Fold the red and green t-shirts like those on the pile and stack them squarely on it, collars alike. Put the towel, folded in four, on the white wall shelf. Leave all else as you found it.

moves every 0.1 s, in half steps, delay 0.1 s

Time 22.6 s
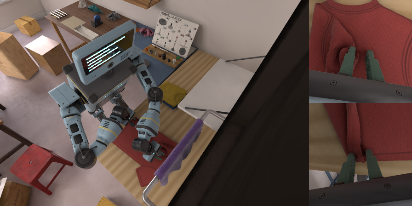C554 R449764404520594528443534425029e403715320 L500763338552586499444533424029e492708413

R492500489497500503500 L490498487490500507500
R487498484493498504500 L489496483490500507500
R485494481490498507500 L486494480489500508500
R483490477489500508500 L483490480486500511500
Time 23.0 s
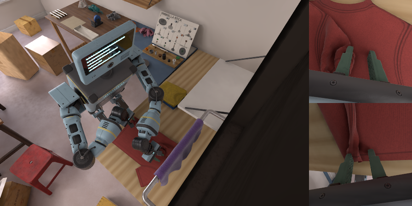C554 R448763401519595525443532424031e402714319 L498762335548588493442525423030e493708413

R485480470486500511500 L482478484484500513500
R486468463484500513500 L482466493486500511500
R491456445481500513500e494442489 L480452514490500515500e538492524
R494448425480500514500 L478440538491500520500e553492532
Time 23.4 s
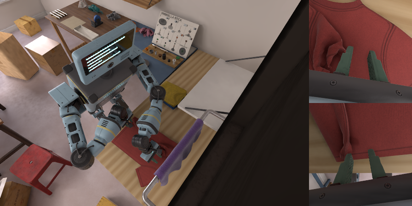C554 R444759395511598516441519421031e402707318 L494758332540590483440512421030e496706415

R495452412479502512500 L475432558496498521500
R497462405479502507500 L472432572501498518500
R501470398483500500500 L468440579505500514500e546472536
R503476402489500494500 L468452576507500510500e541458536
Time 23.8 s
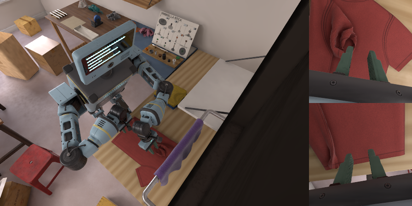C554 R444749377504600500440502420031e395696314 L488744344527594480440500420030e507704423

R501486438 L480472551506500506500e524464521
R502496479497500497500
R501502499
L500500500501500501500
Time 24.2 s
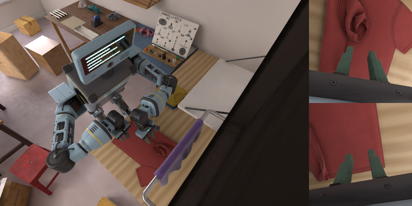C554 R444746363507600495440500420031e385693311 L484737355523596483440500420030e513698428

hold
R499500499 L506502500500500500494
R497498483501508501500 L535510505497500497500
R495498469503518503500 L568518509496500493500
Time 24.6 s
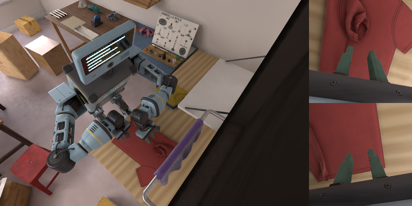C554 R444746363507600495440500420031e385693311 L484737355522596483440500420026e513698428

R492498463504522504500 L580524514496500493500
R492498463504522504500 L575526514496500493500
R492496460504522504500 L568528512494500491500
R492496460504520504500 L559526509493500493500
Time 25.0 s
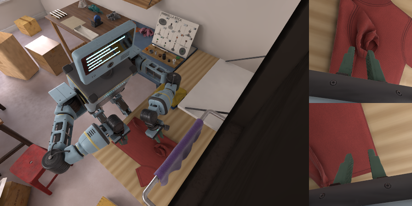C554 R443746355504600497429500430031e379694310 L500742357527594480440500420024e520700436

R492496460504520504500 L549528510493498493500
R492498460503522503500 L538532510494500491500
R491498459503522503500 L527536507
R491496459501522501500 L520538506497500497500
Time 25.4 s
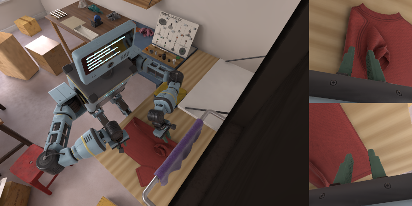C554 R441745347501600499419500442031e373694310 L511748359532592476440500420024e524703443

R491496459500522500500 L517544506
R492496460500522500500e475492500 L511548506
R493496459499524501500 L510546504
R492496457499524501500 L507538501
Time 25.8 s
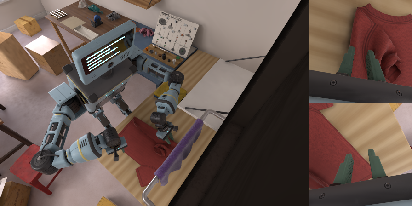C554 R439744338500600500410500456031e367693310 L514757360533591475440500420024e525708446

R493494456500522500500 L497524494
R492492455500522500500 L485514484
R492492455500522500500 L473506470
R496494456499522499500 L465502459
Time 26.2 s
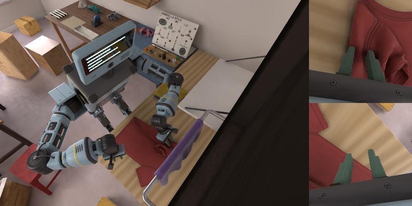C554 R438743328499600500404499473031e363693310 L514764359533591475440500420024e524711445

R498498460499524499500 L461502457
R498500466500524500500 L462500459
R498500469500522500500 L462500461
R499500470500522500500 L462500461
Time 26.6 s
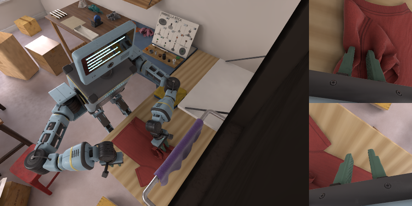C554 R437742320500600500401500490031e361693310 L506764350533591475440500420024e518711435

R498500469500522500500 L461500460
R498500466500522500500 L459500459
R499500465500524500500 L459500459
R500500466500524500500 L462496461500500500500
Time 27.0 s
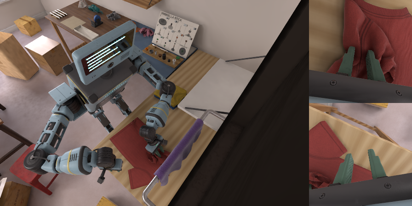C554 R437742313500600500400500507031e360693310 L498764342533591475440500420024e510711426

R503500469497522500500 L468480476503500503500
R505500473497522500500e503492500 L476462490504500504506
R510500479500522500500 L479450501504500507500
R516500482500522500500 L482446510504500507500
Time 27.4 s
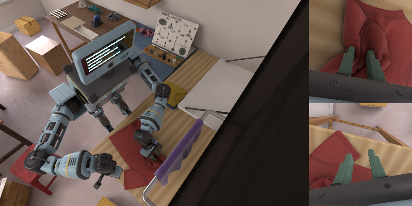C554 R437742306500600499403500524031e360693310 L491760336532592477440500420030e503708420

R520502486500524500500 L483450520506500509500
R521502488500524500500 L487454530506500509500
R524502490500522500500 L490458541506500509500e525492520
R528504492499522499500 L492460552507500507500
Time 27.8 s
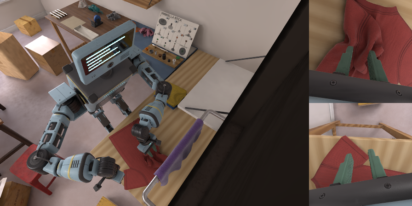C554 R441742302500600500409500541031e365693310 L487749340526594480440500420030e505703421

R531504495499522499500 L494462562507500507500
R531504498500522500500 L495466564504500507500
R521504499 L498480541504500504500
R508502500500504500500
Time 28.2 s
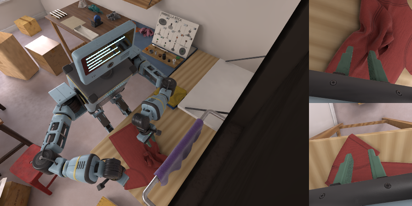C554 R447743301500600500416500554031e371693310 L485741351522596483440500420030e512701427

hold
hold
L524522479493500493497
L546546458487500484497
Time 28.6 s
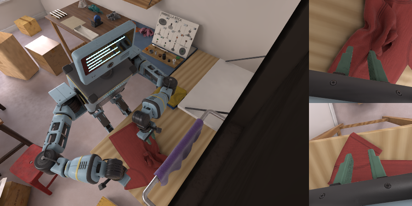C554 R449743301500600500418500557031e372693310 L485740354521597485440500420030e513701428

L550562454486498483500
R499500499 L539564459486500483500
L530572468492500489500
L520574475
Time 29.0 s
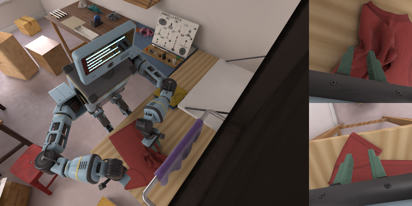C554 R449743301500600500418500557031e372693310 L495751346532592476441500420027e512705428

L511550486499500499500
hold
hold
hold
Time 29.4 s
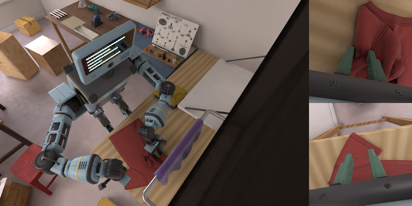C554 R449743301500600500418500557031e372693310 L497762342534591475441500420027e510710427

hold
hold
L500504500
L500510500
L499512499
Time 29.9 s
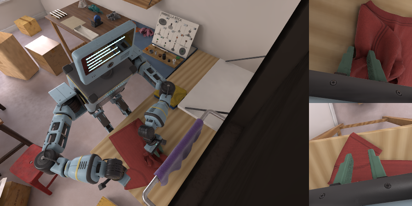C554 R449743301500600500418500557031e372693310 L497762342534591475441500420027e510710427

L499512499
L500512500
hold
L500504500
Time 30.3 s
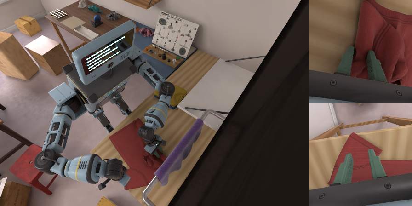C554 R449743301500600500418500557031e372693310 L497765342534591475441500420027e510711427

hold
hold
L500500500
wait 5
L501502501500500500490
L501502501500500500490
L500502500500500500490
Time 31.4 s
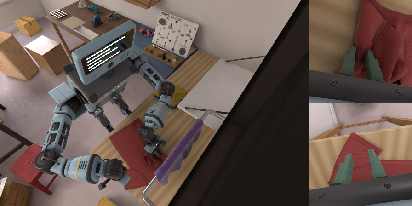C554 R449743301500600500418500557031e372693310 L497765342534591475441500420020e510712427

L500500500500500500503
hold
hold
L500502500500500500490
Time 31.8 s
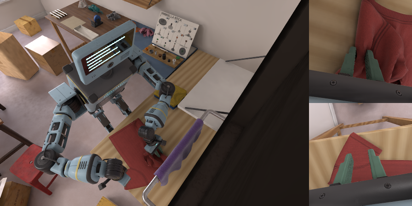C554 R449743301500600500418500557031e372693310 L497765342534591475441500420020e510712427

L501502499500500500490
L501502499500500500490
L500500500
L500500500500500500495
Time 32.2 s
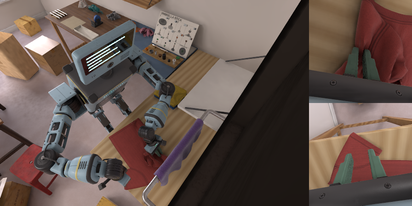C554 R449743301500600500418500557031e372693310 L497765342534591475441499420010e510712427

L500502500500500500495
hold
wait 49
L501500501
L508498509
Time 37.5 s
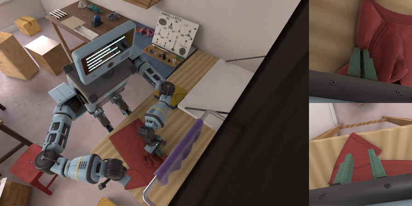C554 R449743301500600500418500557031e372693310 L497765342534591474441499420004e510712427

L515498519
L520496523
L521496524
L521496524
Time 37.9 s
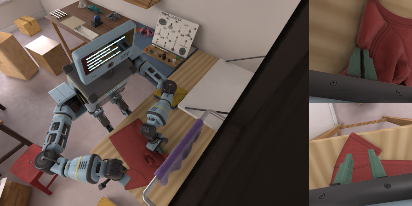C554 R449743301500600500418500557031e372693310 L500764346534591474441499420004e513711430

L520498523
L520500523
L520500526
L520500526
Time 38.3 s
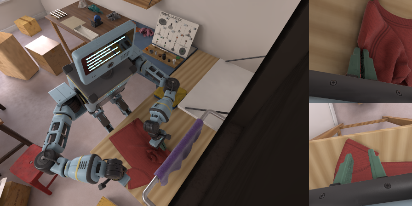C554 R449743301500600500418500557031e372693310 L505764351534591474441499420004e518711435

L521500524
L520500523
L518500524
L518500524
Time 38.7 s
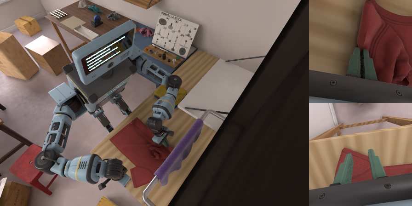C554 R449743301500600500418500557031e372693310 L509764357534591474441499420004e522711441

L521502524
L521502524
L520500523
L518500524
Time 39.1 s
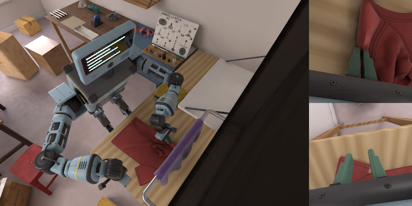C554 R449743301500600500418500557031e372693310 L513764362534591474441499420004e525711446

L521500524
L521500524
L520500523
L511500514
